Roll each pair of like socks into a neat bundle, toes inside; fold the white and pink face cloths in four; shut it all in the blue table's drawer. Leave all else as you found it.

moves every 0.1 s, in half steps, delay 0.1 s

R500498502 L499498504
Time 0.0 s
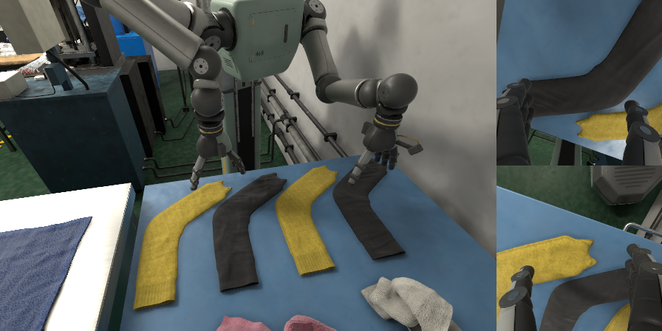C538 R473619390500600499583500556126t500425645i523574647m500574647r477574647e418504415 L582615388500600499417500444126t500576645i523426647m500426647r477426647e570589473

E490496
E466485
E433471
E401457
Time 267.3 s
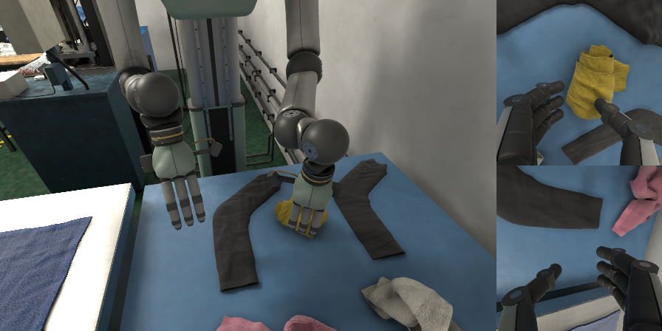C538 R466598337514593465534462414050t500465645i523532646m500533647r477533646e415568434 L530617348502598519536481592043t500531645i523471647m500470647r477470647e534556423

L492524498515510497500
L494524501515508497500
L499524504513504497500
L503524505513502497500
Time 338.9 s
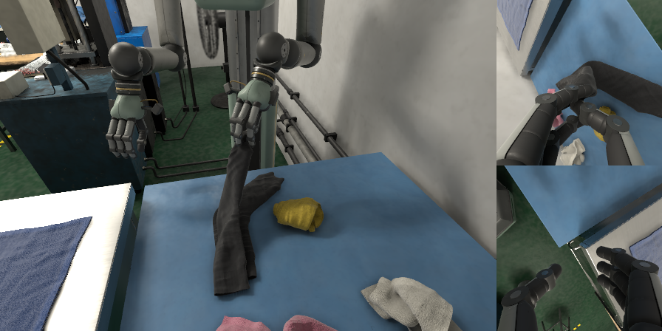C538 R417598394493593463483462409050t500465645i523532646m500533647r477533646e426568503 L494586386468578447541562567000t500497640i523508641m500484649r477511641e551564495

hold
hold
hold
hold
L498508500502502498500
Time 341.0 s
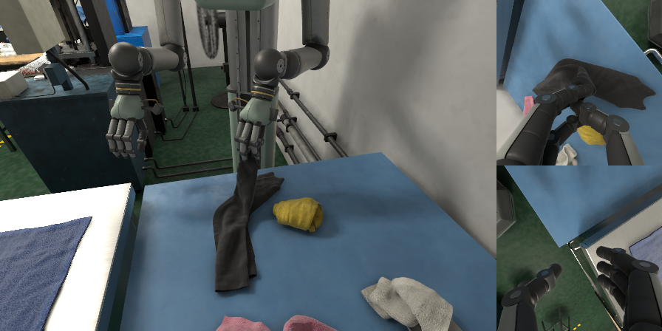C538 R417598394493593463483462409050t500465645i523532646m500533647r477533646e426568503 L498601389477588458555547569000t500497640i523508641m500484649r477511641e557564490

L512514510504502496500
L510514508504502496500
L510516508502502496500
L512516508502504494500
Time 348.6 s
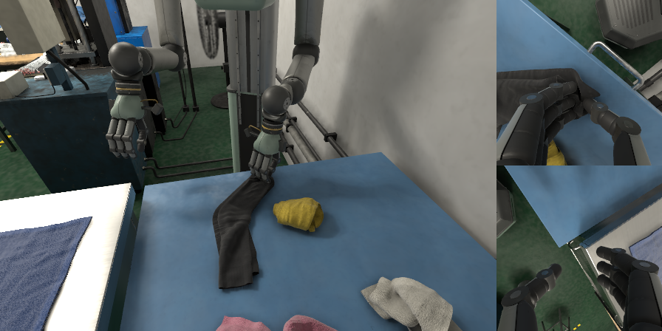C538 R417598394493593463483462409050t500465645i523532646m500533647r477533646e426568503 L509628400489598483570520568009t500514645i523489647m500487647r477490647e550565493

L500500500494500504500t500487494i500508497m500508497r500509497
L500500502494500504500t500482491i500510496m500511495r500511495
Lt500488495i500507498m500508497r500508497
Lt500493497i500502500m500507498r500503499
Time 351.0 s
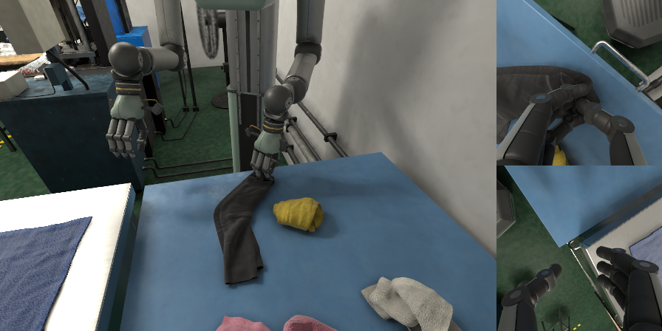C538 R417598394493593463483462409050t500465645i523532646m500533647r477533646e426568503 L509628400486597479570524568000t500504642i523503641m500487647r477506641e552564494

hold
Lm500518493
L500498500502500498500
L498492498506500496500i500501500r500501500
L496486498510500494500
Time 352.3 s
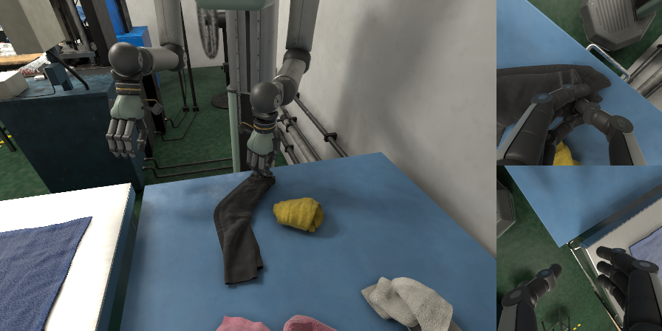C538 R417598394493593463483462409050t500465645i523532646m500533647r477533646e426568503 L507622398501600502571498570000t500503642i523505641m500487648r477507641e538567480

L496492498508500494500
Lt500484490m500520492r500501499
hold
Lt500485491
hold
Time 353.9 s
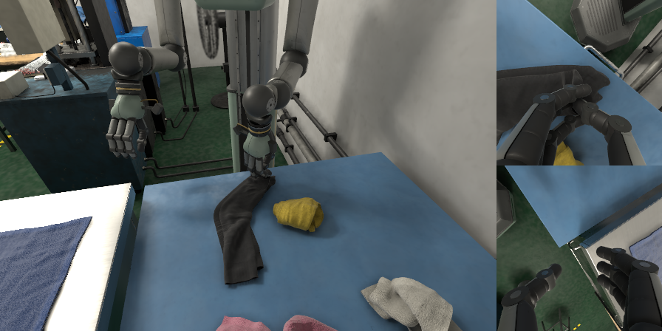C538 R417598394493593463483462409050t500465645i523532646m500533647r477533646e426568503 L505622396506599511571488569000t500500641i523506641m500485649r477509641e535568472

L490502490512500494500
L490504492510500494500
L494506494508500496500
L494508494506500498500
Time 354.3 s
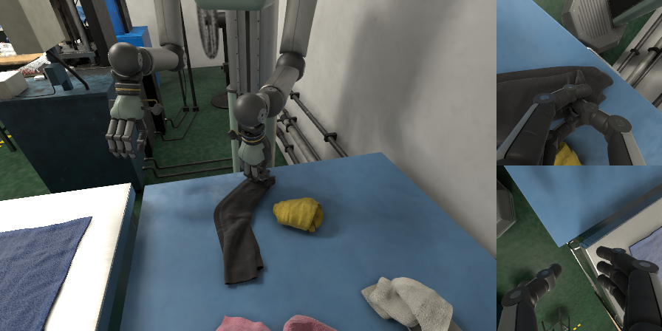C538 R417598394493593463483462409050t500465645i523532646m500533647r477533646e426568503 L503623394511597520570478568000t500500641i523506641m500485649r477509641e532567465

L492510494504500498500
L492510494504500496500
L496506496504500498500
hold
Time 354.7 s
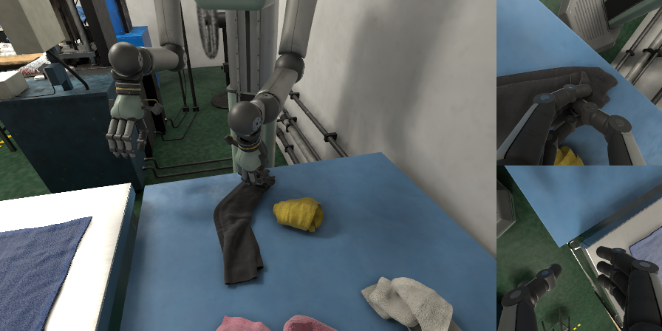C538 R417598394493593463483462409050t500465645i523532646m500533647r477533646e426568503 L501625392513596524570474567000t500500641i523506641m500485649r477509641e531567461

L500498502500500500500
hold
hold
L500500500498500502500t500491494i500497501m500518493r500496502
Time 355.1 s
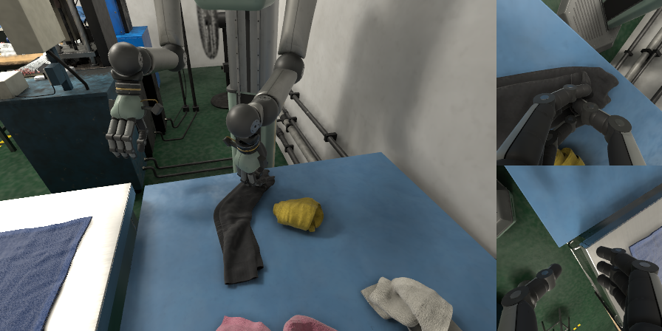C538 R417598394493593463483462409050t500465645i523532646m500533647r477533646e426568503 L501625393513596524570474567000t500500641i523506641m500485649r477509641e530567461

L498500500494500504500t500505500i500486504m500507496r500484505
L498500500492500504500t500519504i500477505m500497498r500478505
L498500500492500504500t500522504i500481504m500494498r500475505
L498500500492500504500t500522504i500483502m500491499r500481502
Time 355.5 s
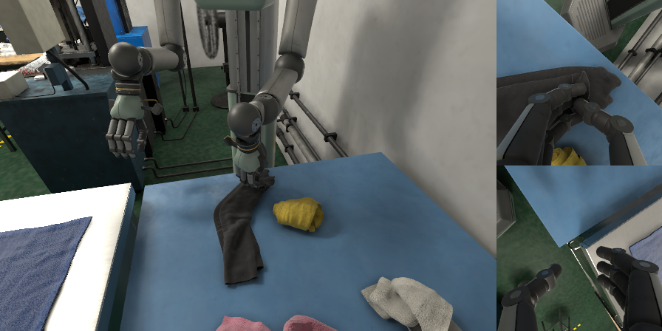C538 R417598394493593463483462409050t500465645i523532646m500533647r477533646e426568503 L501625392511597520570478568005t500508642i523492645m500486647r477494645e532567463

L498500500490500504500t500512502m500494500
L498500500490500504500t500505500
L496500498492500506500t500501500
L496498498492500506500
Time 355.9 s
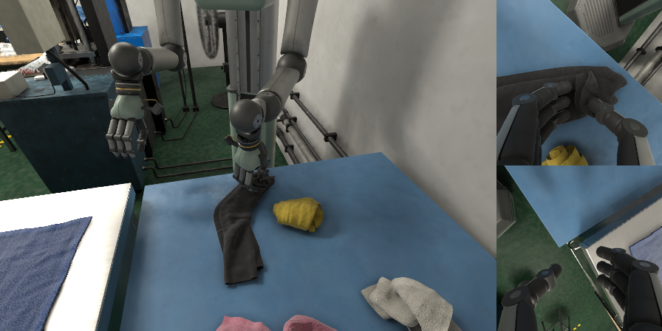C538 R417598394493593463483462409050t500465645i523532646m500533647r477533646e426568503 L500626391508599514571485569027t500523645i523480646m500479647r477479646e533568465

L496498498492500504500
L496490500490500504500
L498478500488500506500
L502472504484500508500
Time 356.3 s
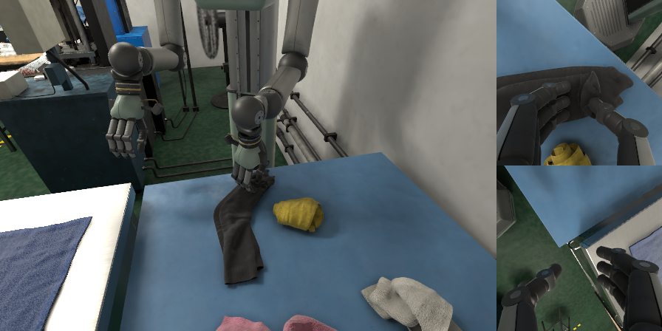C538 R417598394493593463483462409050t500465645i523532646m500533647r477533646e426568503 L499624390504600507571492570027t500523645i523479647m500479647r477479646e535568468

L506470508480500512500
L512472514478500512500
L514472516476500512500
L514478518480500510500
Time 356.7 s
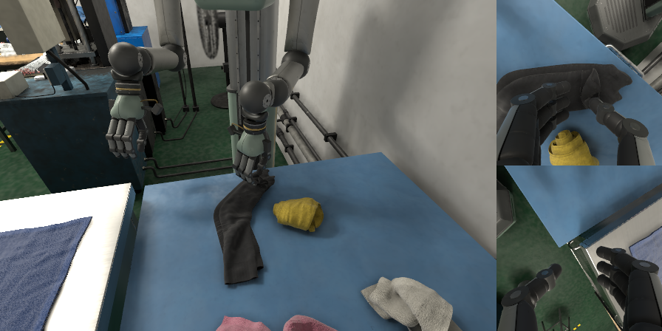C538 R417598394493593463483462409050t500465645i523532646m500533647r477533646e426568503 L501618392496600492571509570027t500523645i523479647m500479647r477479646e541567480

L516486522484498508500
L516492524488498506500
L518496526490498506500
L520498528492498506500
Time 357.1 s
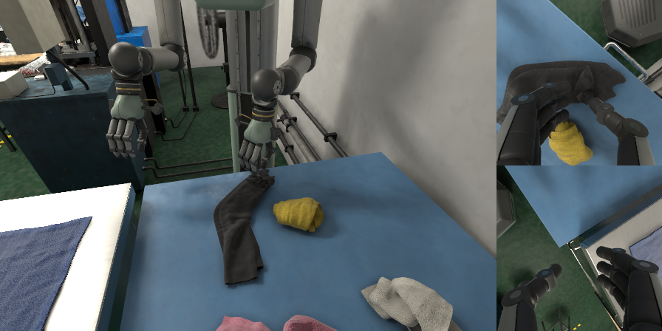C538 R417598394493593463483462409050t500465645i523532646m500533647r477533646e426568503 L504615396490598480570521569027t500523645i523479647m500479647r477479646e548565490

L518498528492496506500
L512498520
hold
L502498502498500500500
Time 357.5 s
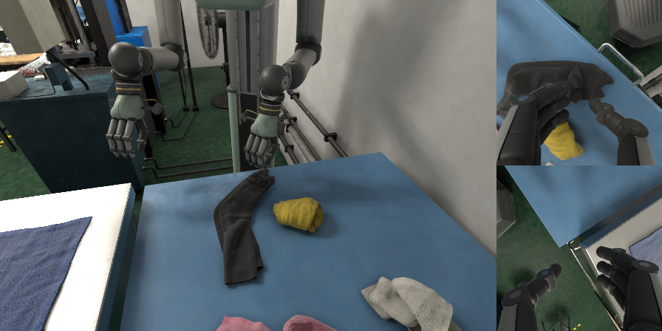C538 R417598394493593463483462409050t500465645i523532646m500533647r477533646e426568503 L507615401488596476567526569027t500523645i523479647m500479647r477479646e552563496

hold
hold
L502508504506496498500t500499500m500501500
L504518504512492496500t500496500i500504500m500504500r500504500
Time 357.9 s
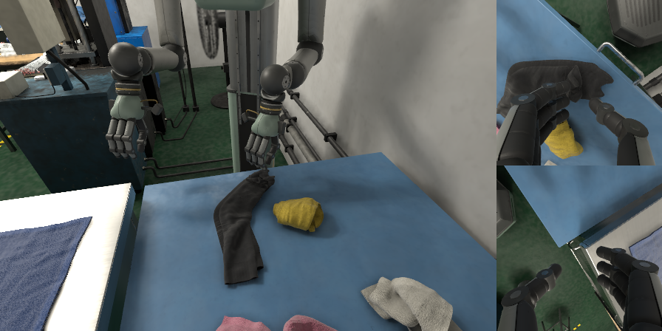C538 R417598393493593463483462409050t500465645i523532646m500533647r477533646e426568503 L507615400488596476567526569027t500523645i523479647m500479647r477479646e553563495

L506522504514490496500t500495500i500505500m500505500
L508520504512490496500r500504500
L506518504512490496500t500497499i500501500r500501500
L506520506512492494500t500491497i500504499m500505499r500504499
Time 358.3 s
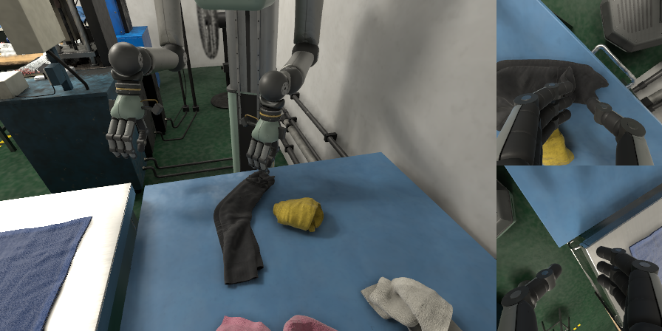C538 R417598394493593463483462409050t500465645i523532646m500533647r477533646e426568503 L509620401492598484563517576018t500519645i523483647m500483647r477482646e548565492

L506520504510494496500t500499500i500501500m500501500r500499500
L504520502508496496500t500496499i500503499m500503499r500502499
L500520502506498498500t500503501i500499500m500499500r500500501
L500520500
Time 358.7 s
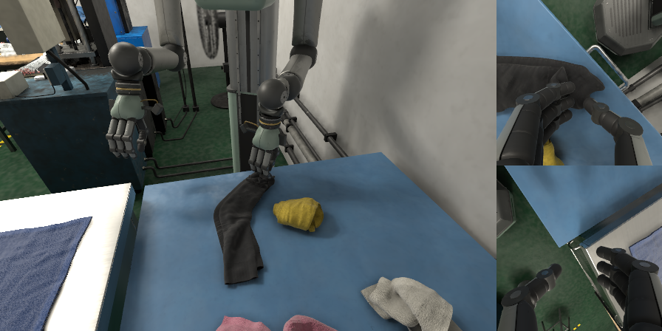C538 R417598394493593463483462409050t500465645i523532646m500533647r477533646e426568503 L509625402496600491560509580012t500515644i523485646m500486646r477484646e547566489

L498522498
L496520496500500498500
L498510498
Lt500501501
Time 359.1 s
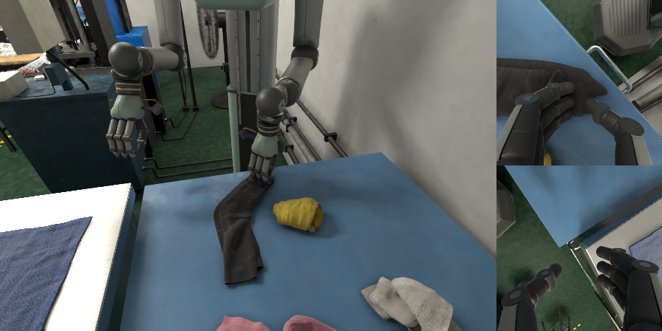C538 R417598394493593463483462409050t500465645i523532646m500533647r477533646e426567503 L509629401497600492560508580014t500517644i523484646m500485646r477484647e548566487

hold
hold
L500504500t500499501i500502501m500503501r500504500
L498504500t500497501i500504501m500504501r500506500
L498504498t500497501m500505500
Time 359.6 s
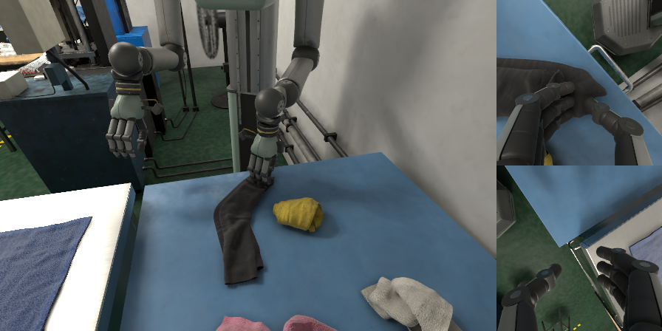C538 R417598394493593463483462409050t500465645i523532646m500533647r477533646e426568503 L509629400497600493560508580011t500515644i523485647m500486647r477486647e548566486

L498504498t500497501i500505500m500506500r500506500
L498504500t500496501i500506500m500506500r500506500
Lt500496501i500506500m500506500r500506500
L500504502t500496501i500505500m500506500r500506500
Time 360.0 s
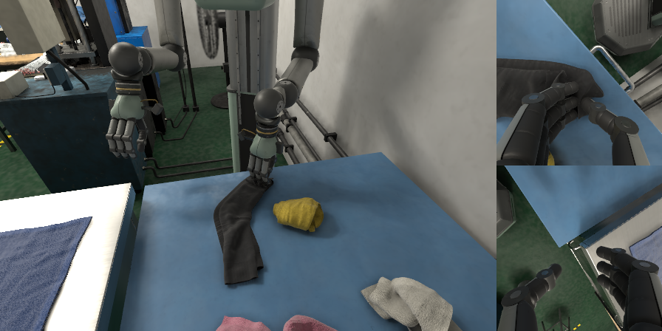C538 R417598394493593463483462409050t500465645i523532646m500533647r477533646e426568503 L508629400497600492560508580000t500510645i523492647m500492647r477493647e548566486

Lt500496500i500506499m500507499r500506499
Lt500500499i500506500m500508499r500506500
Lm500503499
Lt500494498i500501500m500506498r500502499
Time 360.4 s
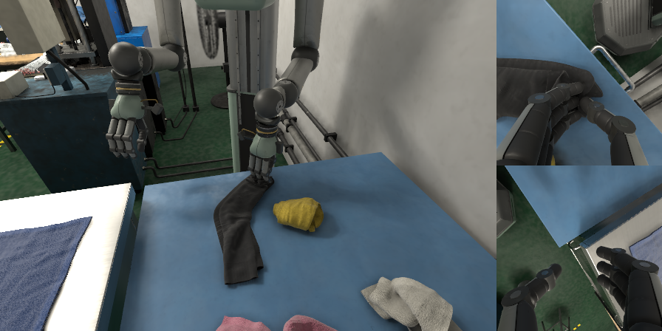C538 R417598394493593463483462409050t500465645i523532646m500533647r477533646e426568503 L508629400497600492560508580000t500511645i523497647m500494648r477499647e548566486

Lt500484493i500505496m500510495r500506496
Lt500476488i500509494m500514493r500509494
Lt500474486i500510494m500517492r500510494
hold
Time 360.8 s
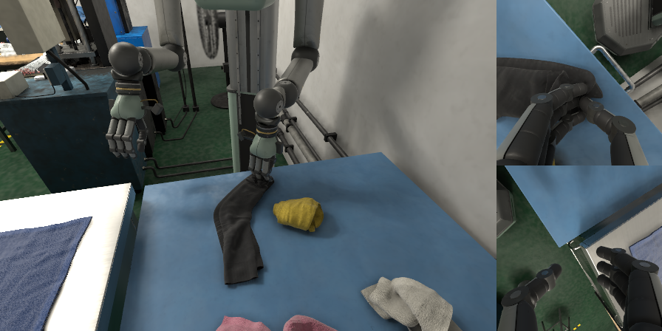C538 R417598394493593463483462409050t500465645i523532646m500533647r477533646e426568503 L508629400497600492560508580000t500508645i523504642m500491648r477506642e548566486

Li500503499r500503499
Lm500519492r500501500
hold
L502502502502500500500t500478487
L500494500506500498500
L498486498510500496500
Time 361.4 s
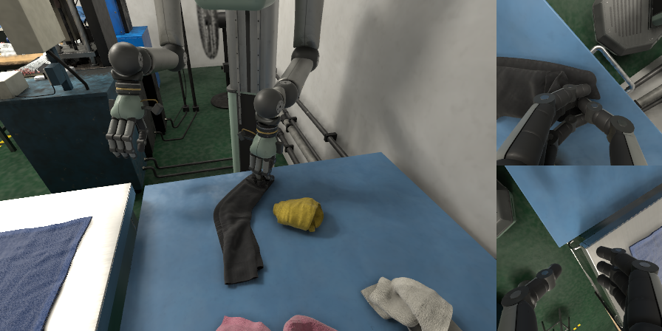C538 R417598394493593463483462409050t500465645i523532646m500533647r477533646e426568503 L508629400497600493560507580000t500506644i523506642m500490648r477509641e546567485

L496480496512500494500m500521491
L496478496512500494500t500486491m500522490
L494480494510500494500t500488493
L492482492508500494500
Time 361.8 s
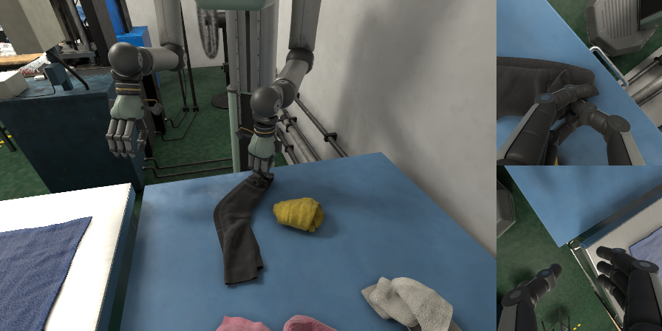C538 R417598393493593463483462409050t500465645i523532646m500533647r477533646e426568503 L507625399501600502560498580000t500498640i523507641m500489649r477509641e541567480

L492484490510500494500r500501500
L492484488510500496500i500501500
L490486486510500496500t500488492m500522490
L490490486508500496500
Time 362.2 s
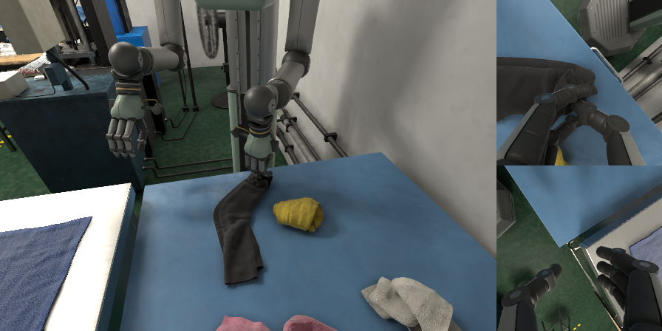C538 R417598394493593463483462409050t500465645i523532646m500533647r477533646e426568503 L506622396504600509560490580000t500497640i523507641m500489649r477510641e537568473

L488494486508500496500
L488496486510500496500
L488496484510500494500
L488496484508500494500
